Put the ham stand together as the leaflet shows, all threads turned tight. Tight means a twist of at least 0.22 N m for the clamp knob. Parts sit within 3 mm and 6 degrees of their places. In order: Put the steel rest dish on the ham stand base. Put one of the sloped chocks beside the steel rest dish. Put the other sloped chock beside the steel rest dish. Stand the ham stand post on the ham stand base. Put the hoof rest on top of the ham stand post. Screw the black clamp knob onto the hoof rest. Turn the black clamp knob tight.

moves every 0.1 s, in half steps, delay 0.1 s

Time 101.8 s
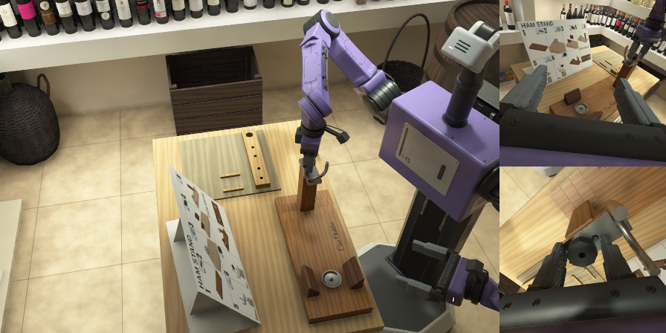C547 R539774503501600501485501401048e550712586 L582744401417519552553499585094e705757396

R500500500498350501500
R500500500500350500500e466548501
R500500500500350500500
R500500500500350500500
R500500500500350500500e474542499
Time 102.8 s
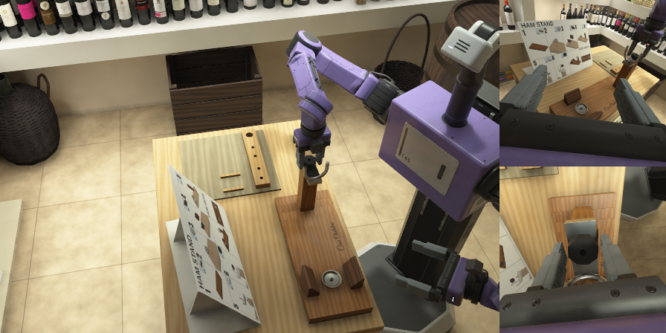C547 R539774503500600500592500540048e538730586 L582744401417519552553499585094e705757396

R500500500499350498500e483538494
R500500500500350500500
R501500502500350500500
R500500500500348500500e484538493
R500500500500348500500
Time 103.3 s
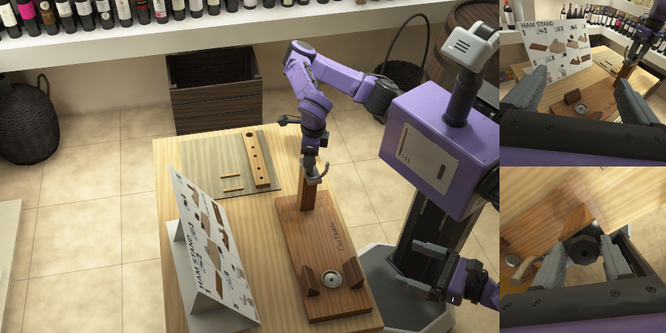C547 R539774503500600501510499600048e535738585 L582744401417519552553499585094e705757396

R500500500500348500500
R500500500499350498500e486540487
R500500500499358498500
R500500500499398498500
R498500501500444500500
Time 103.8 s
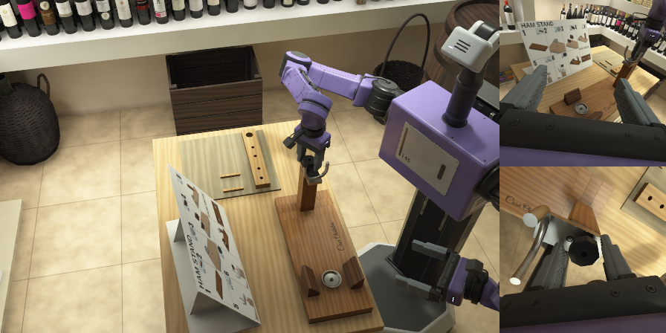C547 R539774503500600501418500558048e532745582 L582744401417519552553499585094e705757396

R500500500500478500500
hold
hold
hold
R501500502500546500460
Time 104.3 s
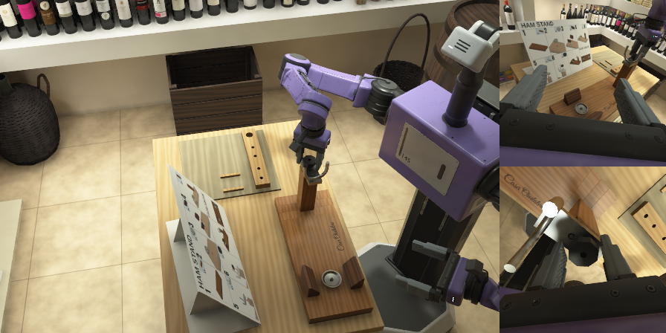C547 R539774503500600501410500544048e531747582 L582744401417519552553499585094e705757396

R501500502500592500460e508480509
R501500502501628502460
R500500500501640502490
R500500500500644500490e513464511
R500500500500644500490
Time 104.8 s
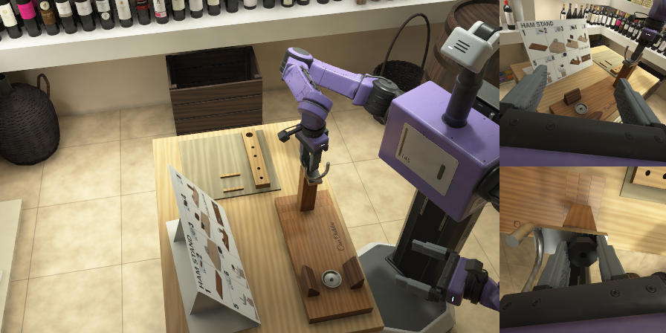C547 R539774503500600500458500591039e533743583 L582744401417519552553499585094e705757396

R500500500500644500500
R502500499500644500500e513468506
R502500499502644499500
R502500499500644500500
R502500499500644500500e515468505
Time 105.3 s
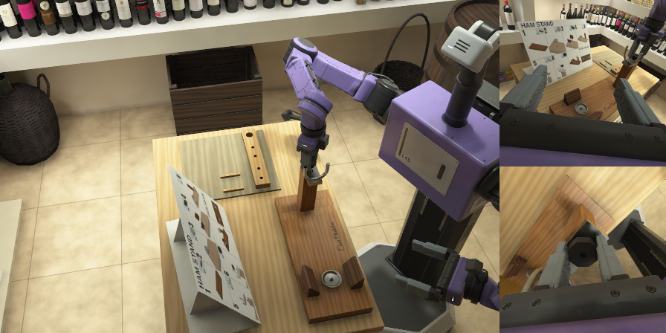C547 R539774503500600500556500583039e536736585 L582744401417519552553499585094e705757396

R502500499500644500500
R500500500500644500500
R500500500499644498500e519466505
R499500498499644498500
R499500498499644498500e520468502
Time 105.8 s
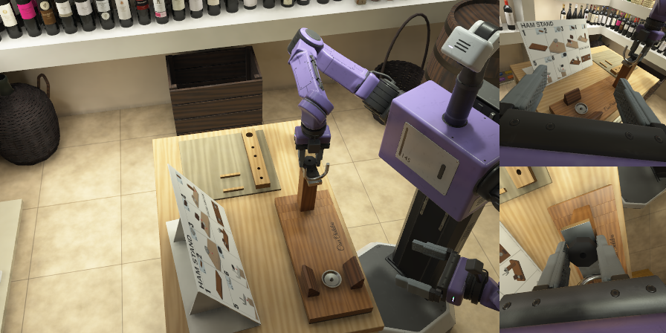C547 R539774504499600500600501495039e539728587 L582744401417519552553499585094e705757396

R499500498499646498500
R502500499499642498500
R502500499499624498500e522468501
R502500499499604498500
R499500498499588498500
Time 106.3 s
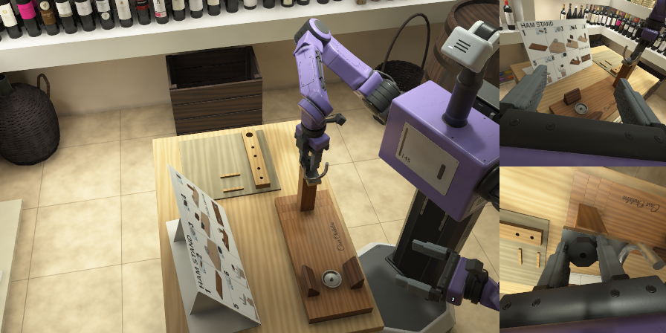C547 R539774504500600501553501415039e544720587 L582744401417519552553499585094e705757396

R499500498499578498500
R499500498497556499500e512488500
R499500498498534501500
hold
hold
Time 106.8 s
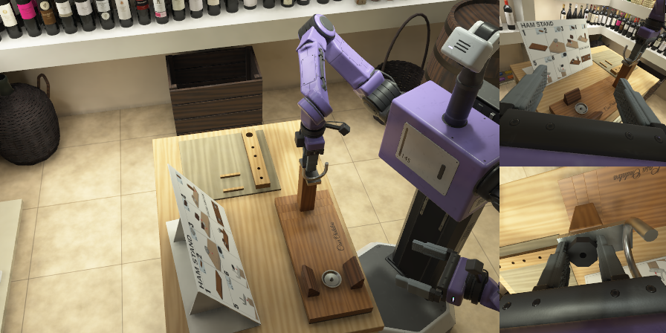C547 R539774504500600501514501401039e547716587 L582744401417519552553499585094e705757396

hold
hold
R499500498500502500513
hold
hold
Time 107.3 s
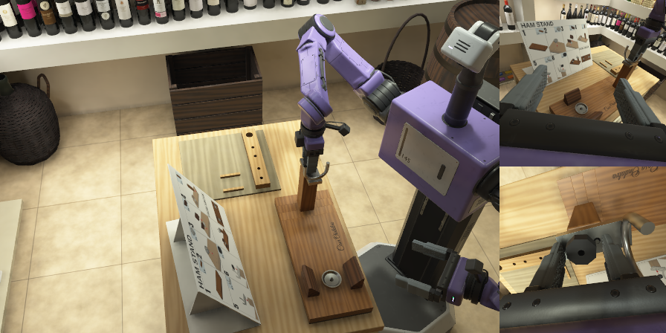C547 R539774503500600501513501401052e547716587 L582744401417519552553499585094e705757396

hold
R501488502
R501470502498498501500
R500438500497484506540
R496404498494460517540e516486512
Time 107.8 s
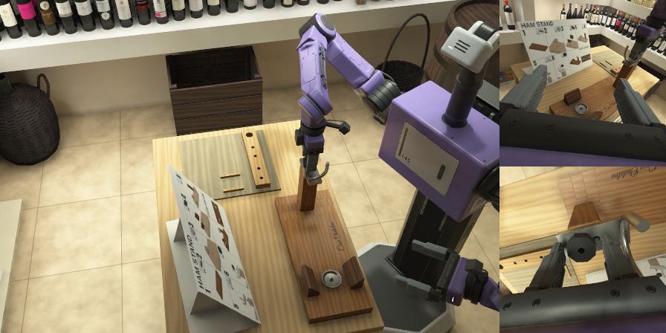C547 R539772503500600500513500401053e548716587 L582744401417519552553499585094e705757396

R495382496490438527528e516492516
R493374495487422533500e502510520
R493378495486418536500e496518521
R493388495486420536500e494518517
R494406497488432532500e496512514
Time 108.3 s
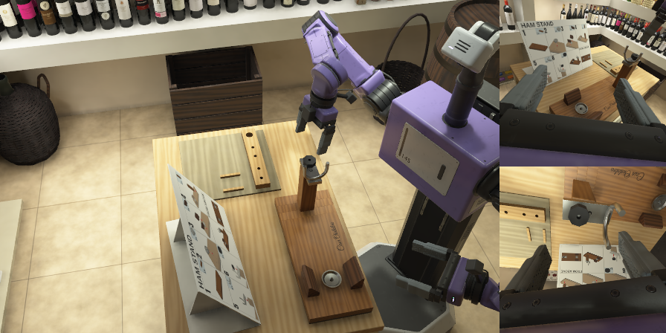C547 R538748502483598488556500417094e550715590 L582744401417519552553499585094e705757396

R495430496492448523500
R498456497495466515500
R499478498
hold
hold
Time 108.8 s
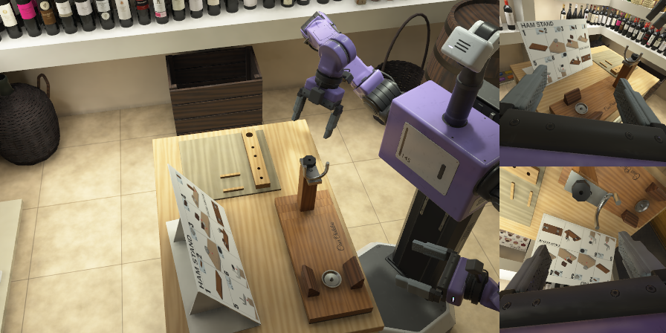C547 R537736502475594477578505437094e549717592 L582744401417519552553499585094e705757396

hold
hold
hold
hold
hold
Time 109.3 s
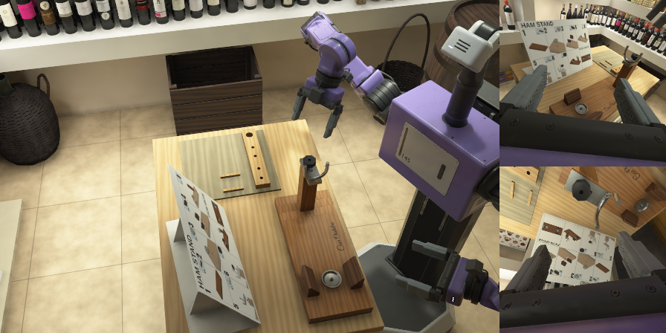C547 R537736502475594477578505437094e549717592 L582744401417519552553499585094e705757396

hold
hold
hold
hold
hold
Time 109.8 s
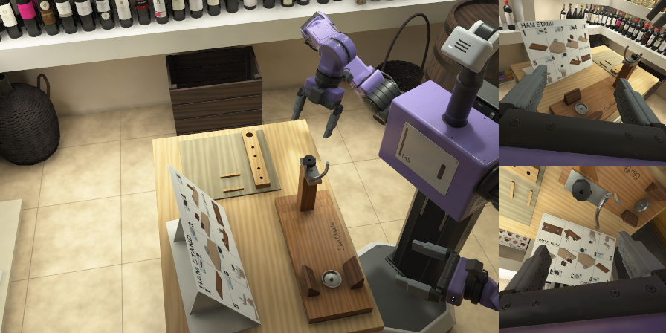C547 R537736502475594477578505437094e549717592 L582744401417519552553499585094e705757396

done
